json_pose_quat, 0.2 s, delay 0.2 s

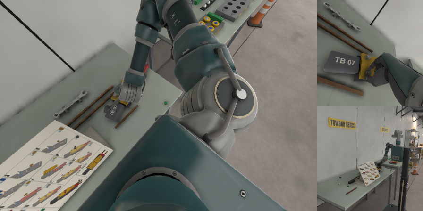R 401 -121 66, -1 -1 -100, 100 -9 -1, 6, tips 15 32 125, 15 63 126, 6 44 74, -10 41 66, -21 39 59. Base. Head -49 69. Camera 90 -46 638, 23 -27 -93, -76 -65 0
{"arm": {"position": [0.401, -0.121, 0.066], "rotation": [0.000, -0.738, -0.674, 0.005], "gripper": 0.006, "thumb": [0.015, 0.032, 0.125], "index": [0.015, 0.063, 0.126], "middle": [0.006, 0.044, 0.074], "ring": [-0.010, 0.041, 0.066], "little": [-0.021, 0.039, 0.059]}, "base": [0.000, 0.000, 0.000], "head": [-0.859, 1.200]}

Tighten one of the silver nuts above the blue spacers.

{"arm": {"rotation": [0.001, -0.895, -0.446, 0.004], "gripper": 0.000, "thumb": [0.017, 0.049, 0.119], "index": [0.018, 0.045, 0.120], "middle": [0.006, 0.044, 0.071], "ring": [-0.010, 0.041, 0.063], "little": [-0.021, 0.039, 0.057]}}
